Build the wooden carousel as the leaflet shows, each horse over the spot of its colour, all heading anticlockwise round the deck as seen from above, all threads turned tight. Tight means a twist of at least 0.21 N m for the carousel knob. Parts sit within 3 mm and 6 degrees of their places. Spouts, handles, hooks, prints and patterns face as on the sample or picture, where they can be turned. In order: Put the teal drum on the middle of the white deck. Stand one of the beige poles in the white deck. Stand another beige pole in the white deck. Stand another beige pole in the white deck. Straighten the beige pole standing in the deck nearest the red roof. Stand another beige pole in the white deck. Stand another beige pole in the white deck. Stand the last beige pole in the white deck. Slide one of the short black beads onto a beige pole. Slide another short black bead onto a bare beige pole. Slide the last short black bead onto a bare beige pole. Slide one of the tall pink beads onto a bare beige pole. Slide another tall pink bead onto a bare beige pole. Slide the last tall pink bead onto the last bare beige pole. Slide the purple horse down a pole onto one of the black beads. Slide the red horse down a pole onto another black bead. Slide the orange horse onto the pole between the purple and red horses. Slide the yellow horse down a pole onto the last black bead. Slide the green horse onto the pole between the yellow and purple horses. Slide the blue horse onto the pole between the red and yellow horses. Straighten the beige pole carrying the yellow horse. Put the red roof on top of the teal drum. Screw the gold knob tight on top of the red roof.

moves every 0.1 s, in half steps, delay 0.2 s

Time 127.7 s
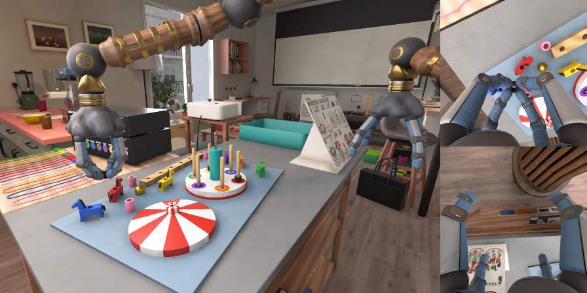C516 R630554419500600500400500498195t500390679i609500679m500609679r391500679e663512324 L422560395499600500526500597018t500520676i518500675m500482675r480500675e517453420

L605474528498486498500e592482549
L607474530498486498500e594478545
L607474528498488496500e594478539
L607474528500488496500e593476533
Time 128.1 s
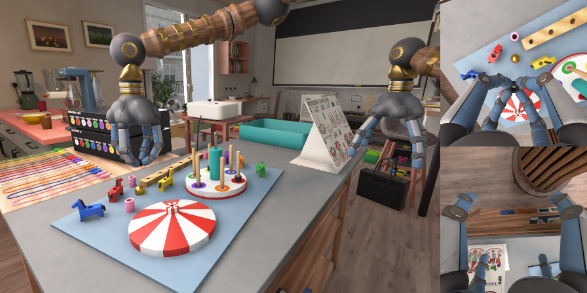C516 R630554419500600500400500498195t500390679i609500679m500609679r391500679e663512324 L447553402498600500515500599018t500520676i518500675m500482675r480500675e538449433

L605476526500488498500e593472529
L601480526500488498500e591470523
L593486525500488498500r507499497e583472517
L571496519498490498500
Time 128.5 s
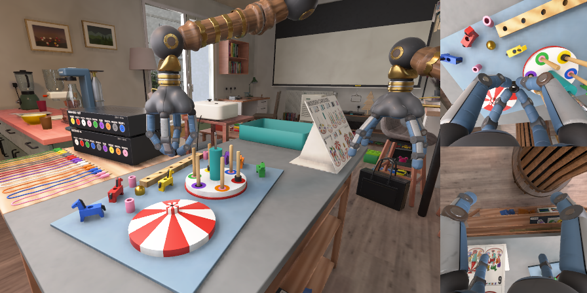C516 R630554419500600500400500498195t500390679i609500679m500609679r391500679e663512324 L469548408499600501506500600018t500520676i518500675m500482675r480500675e560443441

L548508510498494498500
L524508505
hold
L502498498500500498500
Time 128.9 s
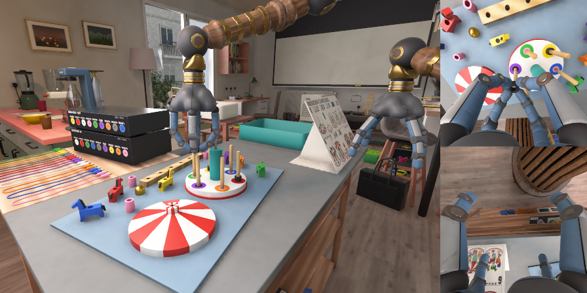C516 R630554419500600500400500498195t500390679i609500679m500609679r391500679e663512324 L483548412499600500500500600018t500520676i518500675m500482675r481500675e575439443

hold
hold
L502502500
L502506500
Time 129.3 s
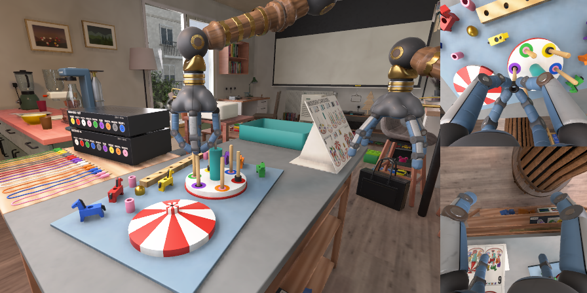C516 R630554419500600500400500498195t500390679i609500679m500609679r391500679e663512324 L483548412500600500499500600018t500520676i518500675m500482675r481500675e575439443

L502508498
L502508498
L502508498
L502508496
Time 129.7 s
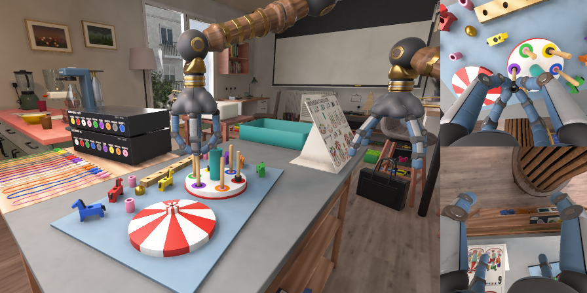C516 R630554419500600500400500498195t500390679i609500679m500609679r391500679e663512324 L483550412500600500500500600018t500520676i518500675m500482675r481500675e575440443

L502504496
hold
hold
L502508498
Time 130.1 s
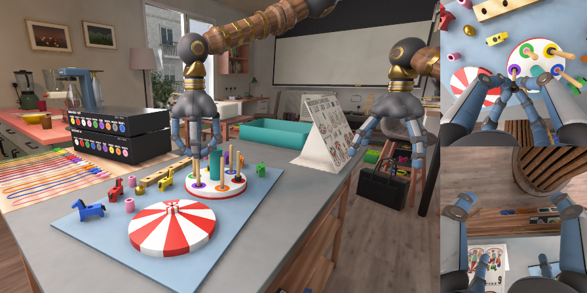C516 R630554419500600500400500498195t500390679i609500679m500609679r391500679e663512324 L483552412500600500500500600018t500520676i518500675m500482675r481500675e574441442

L502520500
L502536500
L502548500
L502556496
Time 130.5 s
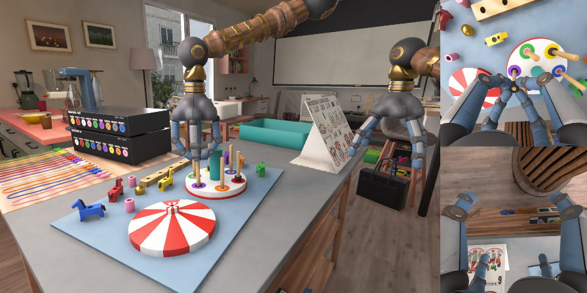C516 R630554419500600500400500498195t500390679i609500679m500609679r391500679e663512324 L483555412500600499500501600018t500520676i518500675m500482675r481500675e574443442

L502558498e488528488
L502556498
L502550498
L502534498
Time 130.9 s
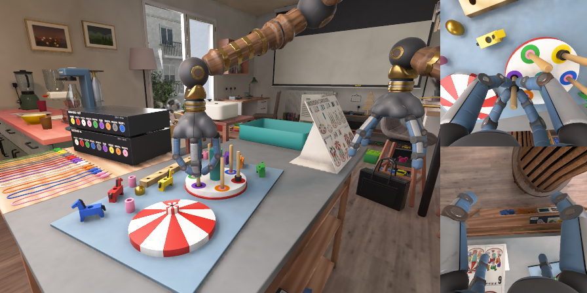C516 R630554419500600500400500498195t500390679i609500679m500609679r391500679e663512324 L483566412500600499499501600018t500520676i518500675m500482675r481500675e572449439

L502520498
L502508498m499505498
hold
Lm499506497r507500496
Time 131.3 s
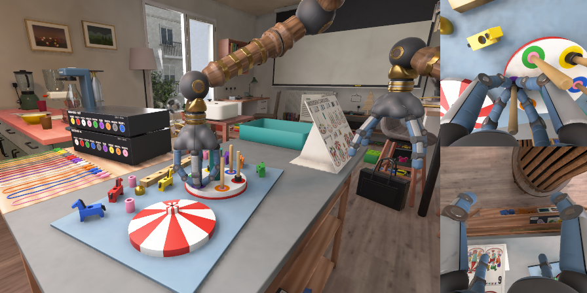C516 R630554419500600500400500498195t500390679i609500679m500609679r391500679e663512324 L483575412500600500499500600018t500520676i518500675m500482675r481500675e571454437

hold
Lt500497498i495500497m499505497r506500497
Lt500499499i498500499m500502499r502500499
Lt500501500i501500500m500499500r499500500
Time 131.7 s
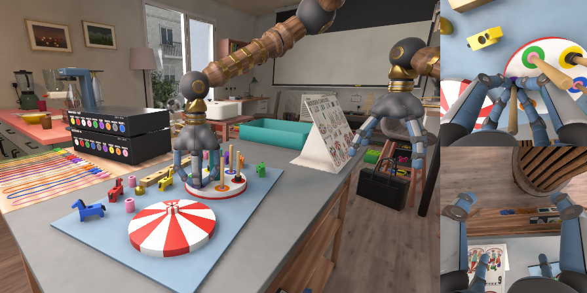C516 R630554419500600500400500498195t500390679i609500679m500609679r391500679e663512324 L483575412500600500499500600018t500520676i518500675m500482675r481500675e571454437

L502494498
L504488498
L504474498r501500500
L504456498i499500500
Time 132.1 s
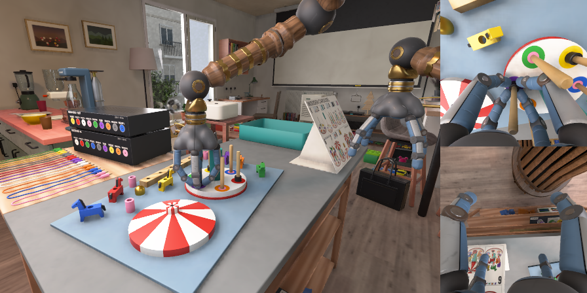C516 R630554419500600500400500498195t500390679i609500679m500609679r391500679e663512324 L483574412500600500499500600021t500521676i520500675m500481675r479500675e571454437

L502434498t500499500m500501500
L502416498e509452520
L500406498i498500499e507446522
L498410494e503452518
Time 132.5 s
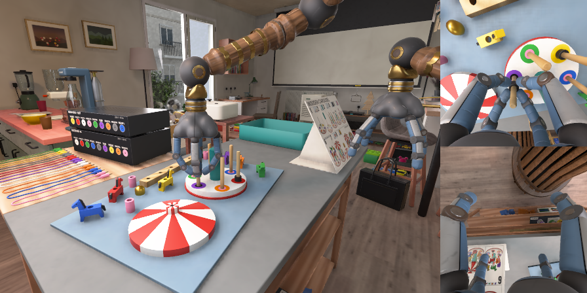C516 R630554419500600500400500498195t500390679i609500679m500609679r391500679e663512324 L483563412500600500500500600021t500521676i520500676m500481675r479500676e573450439

L473436479e474474509
L447468464r501500499e442498498
L428504453t500499499i498500499e419522487
L422530449e411532479
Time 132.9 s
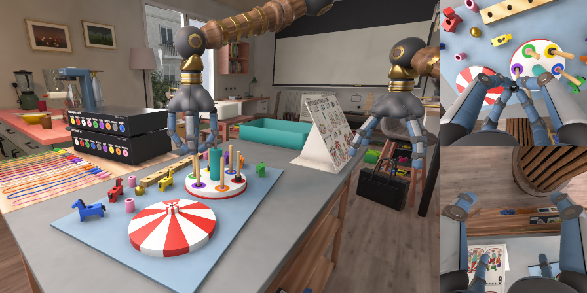C516 R630554419500600500400500498195t500390679i609500679m500609679r391500679e663512324 L479547409499600500500500600020t500521676i520499676m500481676r479500676e573440443

L422542447m500502499
L424542447
L424540447i497500498r502500499
L424540447
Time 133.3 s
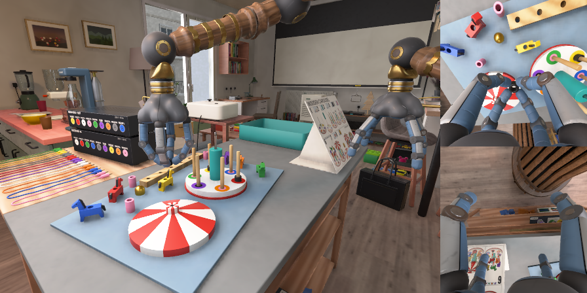C516 R630554419500600500400500498195t500390679i609500679m500609679r391500679e662512324 L462554399501600499500501600020t500521676i520499676m500481676r479500675e554446438

L426542449i497501498
L434542454t500498500e428528455
L455538468r502499499e449520464
L475530483
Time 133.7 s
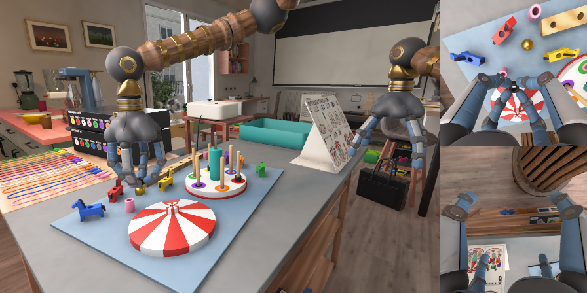C516 R630554419500600500400500498195t500390679i609500679m500609679r391500679e663512324 L445564388501600499500501600020t500521676i519500675m500481675r480500675e535455429

L492516492i498500499
Lt500499499
hold
hold
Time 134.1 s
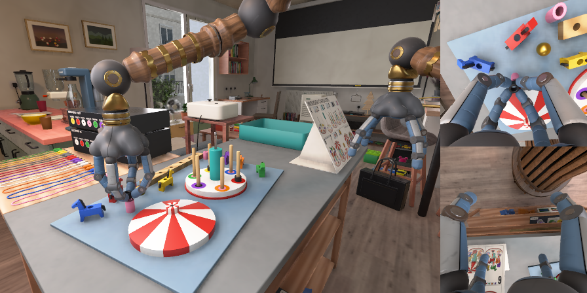C516 R630554419500600500400500498195t500390679i609500679m500609679r391500679e663511324 L440570384501600500500500600019t500520677i519500675m500481675r480499675e528458423

Lt500499499m500502499
Lt500502501i504501502m500497501r497501502
Lt500499500i499501500m500502499r502501500
Lt500495498i493501497m500507497r507501497
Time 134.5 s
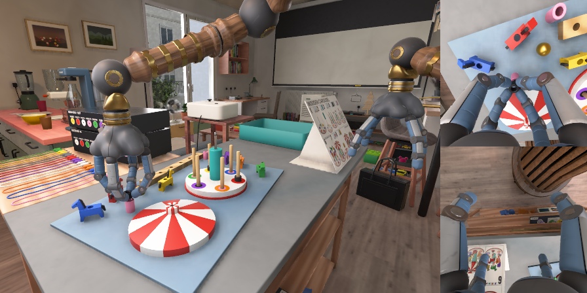C516 R630554419500600500400500498195t500390679i609500679m500609679r391500679e663511324 L440570384500600500500500600020t500520676i519499675m500481675r479499675e528458423

Lt500494497i491500496m500509496r509500496
L504494500
L508482504t500495498
L518468509
